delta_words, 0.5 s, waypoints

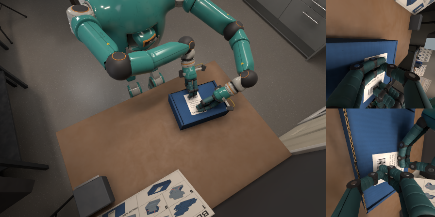R 148 721 393, 19 82 -55, 27 -58 -77, 0, tips 0 -1 141, 12 4 146, -12 7 148. L 183 717 316, -72 64 -28, -60 -77 -22, 0, tips 0 7 140, 12 3 143, -12 3 144. Base. Camera 808, 1 92 40, 100 -1 0

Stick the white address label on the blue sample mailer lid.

R down 6 away 1 tipaway 0 open 1t500499501i500499499m500494497 L left 2 up 3 away 2 tipaway 1 cw 2 open 1t500503501i500488505m500489504 B500500500
